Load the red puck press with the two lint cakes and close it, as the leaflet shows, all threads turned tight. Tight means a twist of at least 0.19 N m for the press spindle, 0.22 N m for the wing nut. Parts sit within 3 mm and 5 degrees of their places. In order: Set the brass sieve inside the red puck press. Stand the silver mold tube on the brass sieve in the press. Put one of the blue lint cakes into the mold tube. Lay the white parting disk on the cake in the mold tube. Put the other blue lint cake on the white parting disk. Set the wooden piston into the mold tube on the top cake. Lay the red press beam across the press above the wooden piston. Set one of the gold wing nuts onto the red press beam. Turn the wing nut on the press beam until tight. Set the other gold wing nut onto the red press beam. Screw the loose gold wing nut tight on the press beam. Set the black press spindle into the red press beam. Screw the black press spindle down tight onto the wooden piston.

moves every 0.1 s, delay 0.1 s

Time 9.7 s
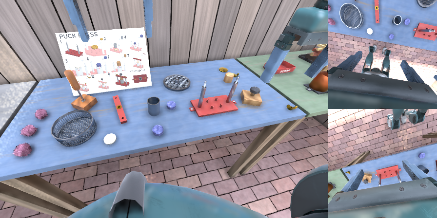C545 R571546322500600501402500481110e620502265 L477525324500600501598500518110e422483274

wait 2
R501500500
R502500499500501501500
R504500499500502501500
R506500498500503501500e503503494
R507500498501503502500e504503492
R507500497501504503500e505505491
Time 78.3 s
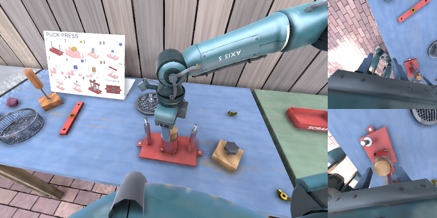C545 R503591318500600500532500595060e575514316 L409548295500600500569500572048e368520238

R523456500 L492533532500463501500
R534460501 L492534534500462501500e504501517
R542465502 L493534535501461501500e505500518
R547470501 L492534535501460501500
R548473501500500500500 L492535535500461500500
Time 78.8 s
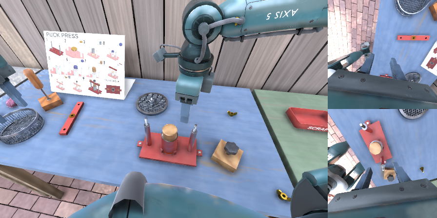C545 R517570318500600501532499595060e591507306 L406565312500600500511500599046e370522246

R548473502 L491535535500461500500
R549473502499500500500 L491535535501461501500
R549473502e532511470 L492535535501460501500
R546474502e526510473 L492535535501461501500
R542476503e521510477 L492534536501461501500
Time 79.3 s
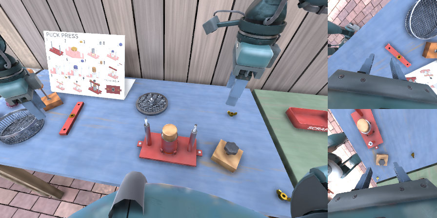C545 R543556319499600500533500595060e612512291 L401584330500600500443500582046e375525260

R531483502 L492534535501461501500
R521489501 L492534535501461500500
R510494501 L492533534501462500500e522516530
R503498501 L493530531501466500500e524515530
L494523524501473501500
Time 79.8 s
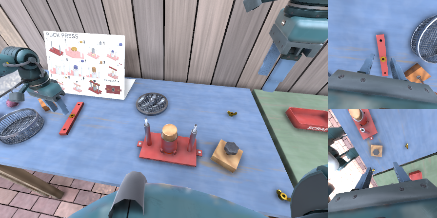C545 R558547320500600500533500594060e619516283 L397602349500600500403500525046e385533276

L496516517501482501500
L499507509501491500500
L500502503
hold
hold
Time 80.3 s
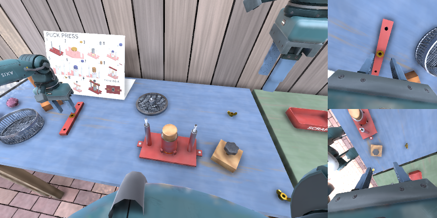C545 R558547320500600500533500594060e619516283 L395610356500600500400500495046e391537283

L502505500
L505511499499501500500
L505517499
L503518500500501500500
L502517499
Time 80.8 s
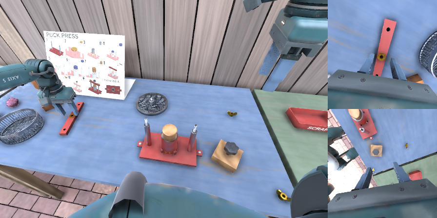C545 R558547320500600500533500594060e619516283 L397615356500600499400500497046e392539284

L501513499
L500507500
hold
hold
L500500500500500500474
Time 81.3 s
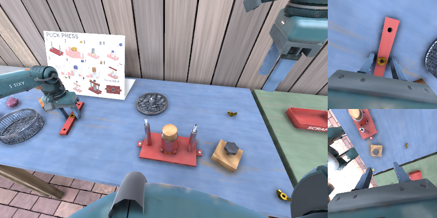C545 R558547320500600500533500594060e619516283 L397619356500600500400500497046e393542284

hold
hold
hold
hold
hold
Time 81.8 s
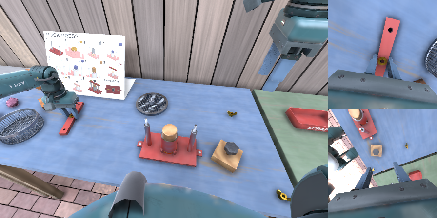C545 R558547320500600500533500594060e619516283 L397619356500600500400500497028e393542284

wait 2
L500490500
L502479499500501500500
L509464498501504500500
L519456493500508500500
L531458488500514500500
L541467483500519499500
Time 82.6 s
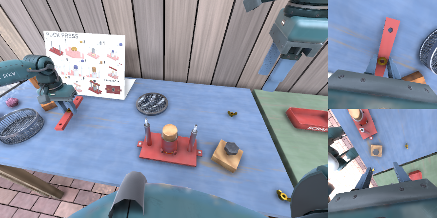C545 R558547320500600500533500594060e619516283 L401607354500600500400500503028e390535282

L547474480500522499500
L549478480500523500500e501484498
L550479480500524500500e505483501
L550480479499524500500
L550480479499523499500
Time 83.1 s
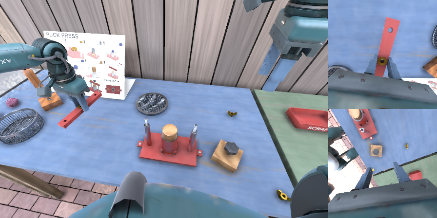C545 R558547320500600500533500594060e619516283 L425594344499600501409499542028e389526279

L550480480500523499500
L550479480500523499500
L550479480500523500500
L550480480500523500500
L550479479500524500500e523486512
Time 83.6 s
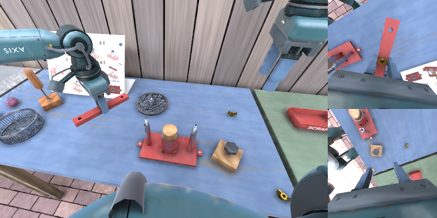C545 R558547320500600500533500594060e619516283 L451584333500600500435500576028e396520283

L549480479500523499500e525487512
L550479479500523499500e528488512
L549480480500523500500e531489512
L549480480500523500500e533489512
L550482480500523499500e535491511
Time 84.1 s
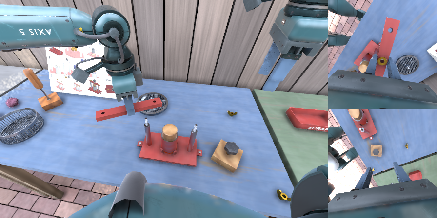C545 R558547320500600500533500594060e619516283 L478574322500600500473500596028e410513290

L550486479500523499500e537493510
L545498481500522500500e536499510
L537510484500518500500e531505510
L522517491500510499500e519510508
L508517497500504499500e507508504
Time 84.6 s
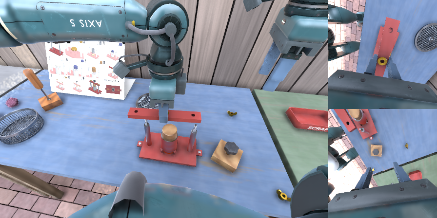C545 R558547320500600500533500594060e619516283 L502571312499600500513500599028e428512296

L501510499
L500502500
hold
hold
hold
L499499502
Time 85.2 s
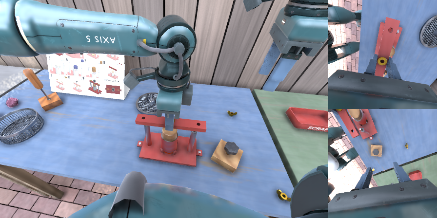C545 R558547320500600500533500594060e619516283 L504576311500600500517500599028e430514297

L500500504
L500500505
L501500505
L501500505
L501500505
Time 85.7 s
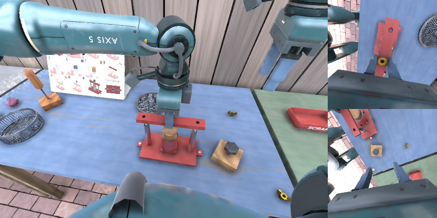C545 R558547320500600500533500594060e619516283 L504577314500600500516500599028e430515297

L501500505
L501500505
L500501504
L500501504
L500502503
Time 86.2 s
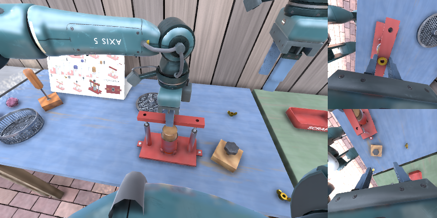C545 R558547320500600500533500594060e619516283 L505578316500600500517500599028e431516298

L501503502
L500503500
L500503500
L500503500
L500504500
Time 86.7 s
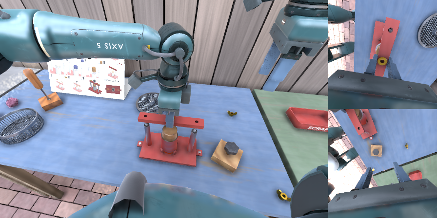C545 R558547320500600500533500594060e619516283 L505580317500600500516500599028e432517298

L500504500
L500504500
L500504500
L500504500
L500503500
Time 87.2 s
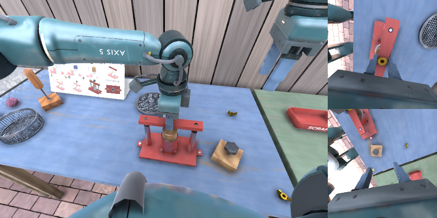C545 R558547320500600500533500594060e619516283 L505583317500600500517500599028e432519298

L500503500
L500503500
L500504500
L500504500
L500503499
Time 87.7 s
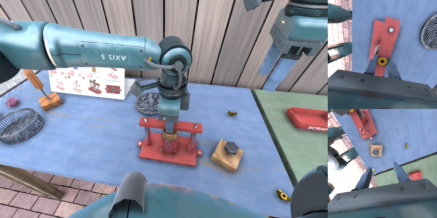C545 R558547320500600500533500594060e619516283 L505586317500600500517500599028e432520299

L500501499
L500501500500500500512
hold
L500500500500500500500
hold
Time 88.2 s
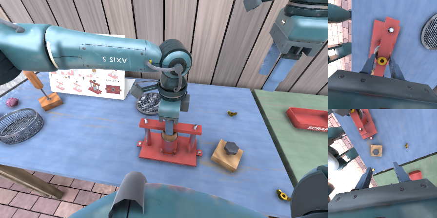C545 R558547320500600500533500594060e619516283 L505587317500600500517500599040e432521299

hold
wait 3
R502507505500500500476 L500491499
R505515510 L499480499
R509526518500499500500 L493467499
R512533523 L484460497
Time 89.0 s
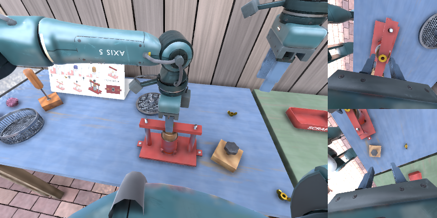C545 R559551323500600500533500595043e619517283 L504582317500600500517500599040e432519299

R513539527 L470462492
R514542529500499500500 L458470488
R514542530 L451479487
R514543530501499501500e499509505 L448484487
R514543530501499501500e497506507 L447487486499500500500
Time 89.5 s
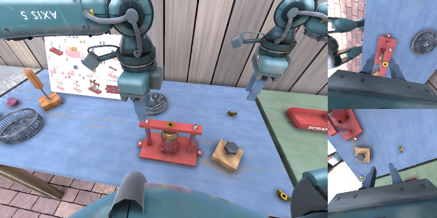C545 R567573338500600500531500595036e620525285 L485565312500600501516499599040e415511291

R514542530 L447487486
R514542530500499500500 L447487486
R514542530 L447487486e459502464
R513539528501499500500 L447487486e462503462
R512535525 L447487486e465507461
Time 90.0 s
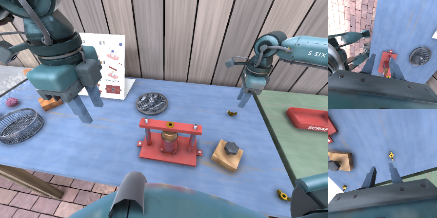C545 R574596353500600499529501596036e617529291 L457558304501600501516499599040e390512275

R509527519501499500500 L447487486e468510460
R505517513 L447487487e472512460
R503508507 L447486486e475512459
L448487486e480512461
R500500500 L450487487
